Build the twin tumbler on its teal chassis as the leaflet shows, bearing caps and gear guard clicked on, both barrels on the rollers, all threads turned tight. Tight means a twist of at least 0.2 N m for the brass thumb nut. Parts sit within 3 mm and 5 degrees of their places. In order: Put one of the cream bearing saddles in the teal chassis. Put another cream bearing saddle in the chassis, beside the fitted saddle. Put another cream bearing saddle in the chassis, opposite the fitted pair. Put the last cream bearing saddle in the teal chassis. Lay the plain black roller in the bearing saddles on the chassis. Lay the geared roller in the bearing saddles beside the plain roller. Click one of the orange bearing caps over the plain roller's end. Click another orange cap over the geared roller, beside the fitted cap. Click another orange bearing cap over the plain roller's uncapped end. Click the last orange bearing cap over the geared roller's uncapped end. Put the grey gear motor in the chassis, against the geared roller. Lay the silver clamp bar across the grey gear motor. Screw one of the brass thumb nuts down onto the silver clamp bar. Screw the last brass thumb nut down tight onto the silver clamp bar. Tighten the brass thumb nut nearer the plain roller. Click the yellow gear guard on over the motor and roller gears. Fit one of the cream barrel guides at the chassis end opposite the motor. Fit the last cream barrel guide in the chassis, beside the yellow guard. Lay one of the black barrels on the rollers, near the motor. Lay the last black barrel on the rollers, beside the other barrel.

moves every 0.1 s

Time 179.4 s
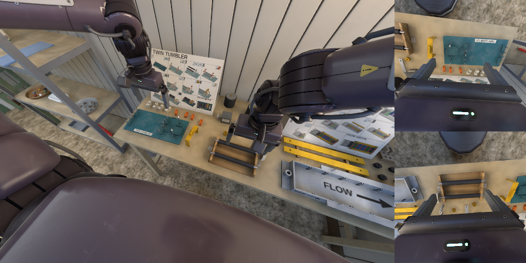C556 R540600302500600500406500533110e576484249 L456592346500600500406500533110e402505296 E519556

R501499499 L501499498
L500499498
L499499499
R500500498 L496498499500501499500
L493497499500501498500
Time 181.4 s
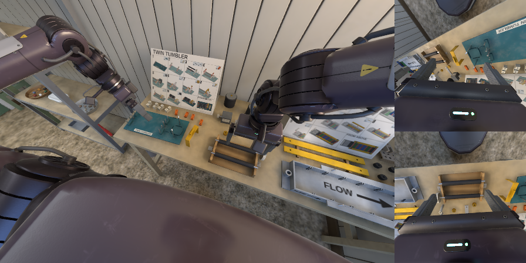C556 R540600302500600500406500533110e577484249 L449599338550586487450540577110e378537281 E519556

L521514494504512490500e500531508
L522516496504511492500e503529511
L525516496504512493500e505529514
L528515496505513494500e508526517
L531513496506514495500e511523520
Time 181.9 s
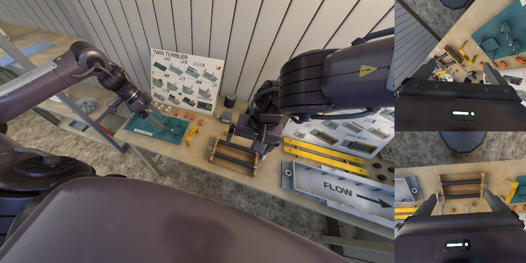C556 R540600302500600500406500533110e576484249 L463609336558579481477539589110e380553287 E519556

L533512495506515496500e514520523
L534511494507516497500e516514525
L533510494508517498500e517509524
L531508493508517500500e519506525
L528507493509518501500e521501527
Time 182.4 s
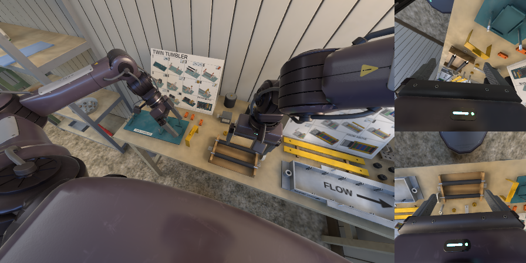C556 R540600302500600500406500533110e576484249 L481615333553580473509526596110e388559300 E519556

L526507494510518502500e521496525
L522507495510518503500e522492525
L518506496510518504500e523490524
L514505499510517505500e522486520
L510505500510516506500e522484519
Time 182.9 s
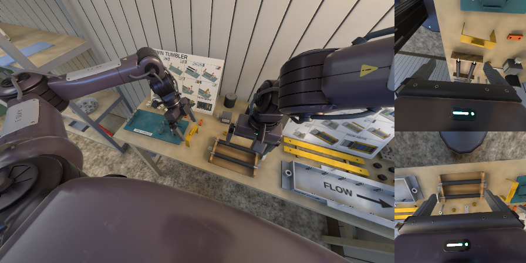C556 R540600302500600500406500533110e576484249 L491619332538589473541510591110e400554313 E519556

L506504502511515507500e521483517
L502503504511514508500e519480515
L499503507510513508500e520477512
L497501509510512508500e517480510
L495499509509511507500e516481507
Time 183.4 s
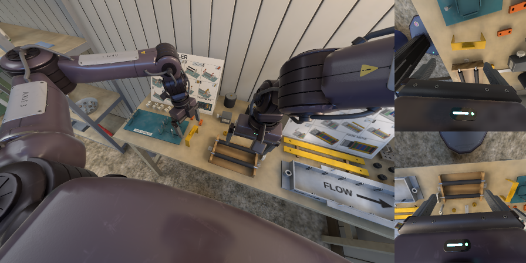C556 R539600302500600500405500533110e576484249 L491621336518597484563501578110e410544320 E519556

L493499509508509507500e514480505
L492499510508508507500e514482504
L493497510507507507500e512482503
L493497509506506506500e511485502
L494497508506505505500e508487501
